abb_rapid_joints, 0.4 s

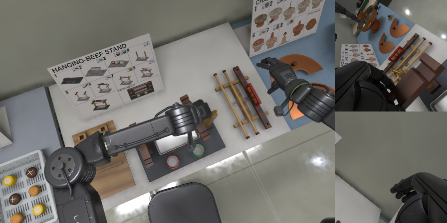R joints 80 87 -83 123 48 -43 50, 521 -342 372, 34 3 -94, 94 8 34, 81, tips 9 -12 102, 18 86 105, 3 84 105, -10 84 102, -23 83 89. L joints 82 16 -86 102 68 -63 7, 461 -97 309, 17 14 -98, -20 97 10, 22, tips 13 -23 107, 19 -58 105, 2 -57 104, -10 -67 102, -23 -69 92. Torso joints 843. Base. Camera 295 45 1047, 27 -7 -96, -25 -97 0
T_ROB_R: MoveAbsJ [79.8,86.7,-82.6,123.0,47.8,-42.6,50.1], vmax, fine, tool0;
T_ROB_R: g_MoveTo 80.6;
T_ROB_R: Set_thumb [8.8,-11.6,102.5];
T_ROB_R: Set_index [17.6,85.8,105.2];
T_ROB_R: Set_middle [3.2,84.0,105.1];
T_ROB_R: Set_ring [-10.4,83.5,102.3];
T_ROB_R: Set_little [-23.5,82.8,88.5];
T_ROB_L: MoveAbsJ [82.2,15.8,-86.4,102.2,68.0,-63.2,6.7], vmax, fine, tool0;
T_ROB_L: g_MoveTo 22.1;
T_ROB_L: Set_thumb [13.1,-22.7,107.0];
T_ROB_L: Set_index [18.6,-57.6,105.2];
T_ROB_L: Set_middle [2.2,-57.1,104.3];
T_ROB_L: Set_ring [-10.4,-67.2,102.2];
T_ROB_L: Set_little [-22.9,-68.9,91.8];
Set_torso [842.5];
Set_base [0.0,0.0,0.0];

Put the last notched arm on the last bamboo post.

T_ROB_R: MoveAbsJ [79.8,86.6,-82.6,123.1,47.7,-42.7,50.3], vmax, fine, tool0;
T_ROB_R: g_MoveTo 80.2;
T_ROB_R: Set_thumb [8.8,-11.2,103.0];
T_ROB_R: Set_middle [3.7,83.9,105.2];
T_ROB_R: Set_ring [-10.4,83.3,102.3];
T_ROB_R: Set_little [-23.2,82.5,88.2];
T_ROB_L: MoveAbsJ [81.7,-0.5,-87.7,84.3,66.3,-61.4,6.6], vmax, fine, tool0;
T_ROB_L: g_MoveTo 7.5;
T_ROB_L: Set_thumb [14.4,-54.0,96.6];
T_ROB_L: Set_index [17.7,-43.2,100.6];
T_ROB_L: Set_middle [3.0,-45.2,99.2];
T_ROB_L: Set_ring [-10.4,-66.6,102.2];
T_ROB_L: Set_little [-22.7,-69.4,92.1];
Set_base [0.2,-0.1,0.0];
